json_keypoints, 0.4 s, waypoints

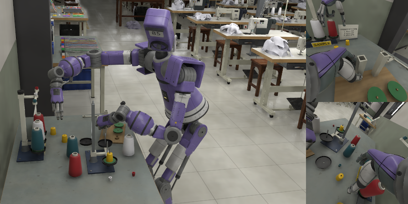R 611 -181 167, 1 -1 -100, 32 95 0, 88, tips 15 -4 124, 24 98 125, 6 98 125, -10 40 66. L 371 -116 69, -31 -53 -79, -86 52 0, 20, tips 15 -28 125, 24 -64 125, 6 -62 126, -10 -40 66. Base. Camera 1189 1596 985, -52 -77 -37, -84 53 6
{"right": {"points": [609.9, -180.3, 286.7, 593.4, -231.9, 166.8, 628.1, -130.0, 166.5], "thumb": [15.3, -4.3, 124.1], "index": [23.9, 98.5, 125.1], "middle": [5.8, 98.2, 124.9], "ring": [-10.4, 40.5, 65.8]}, "left": {"points": [408.7, -52.6, 163.5, 353.7, -105.5, 68.7, 388.2, -126.4, 68.9], "thumb": [15.4, -27.7, 124.6], "index": [23.8, -64.0, 125.2], "middle": [6.4, -62.1, 126.2], "ring": [-9.8, -39.8, 65.6]}, "base": [0.0, 0.0, 0.000]}

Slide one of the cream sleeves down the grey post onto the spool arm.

{"right": {"points": [609.7, -180.3, 286.4, 593.1, -232.1, 166.6, 627.9, -129.9, 166.2], "thumb": [15.2, -5.0, 124.1], "index": [23.9, 98.7, 125.1], "middle": [5.8, 98.4, 124.9], "ring": [-10.4, 40.4, 65.9]}, "left": {"points": [408.6, -52.6, 164.5, 356.7, -107.4, 69.7, 384.7, -124.3, 69.8], "thumb": [15.4, -36.6, 122.6], "index": [22.9, -60.2, 124.4], "middle": [6.4, -57.6, 124.4], "ring": [-9.9, -39.8, 65.7]}, "base": [0.1, 0.1, 0.000]}
